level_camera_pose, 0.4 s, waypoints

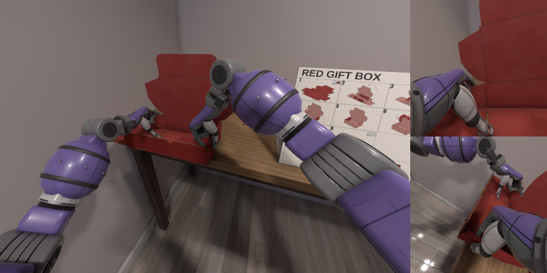R 11 298 384, 28 95 -11, -88 30 36, 9, tips 16 29 124, 15 62 125, 6 44 65, -10 42 58. L -188 308 535, 51 73 45, 11 47 -88, 62, tips 17 7 123, 16 -96 126, 6 -44 74, -10 -40 66. Base. Head 6 34. Camera 349, 0 56 83, 100 0 0
R503575346528595489412530536009t500500500i500500500m500500500r500500500 L453577384551573545511547412062t500500500i500500500m500500500r500500500 B500500500 E500500

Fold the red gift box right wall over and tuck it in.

R503575346528595488412530536000t502524491i505475489 L453580384551573546510548413059t491500499i500505501m500500501
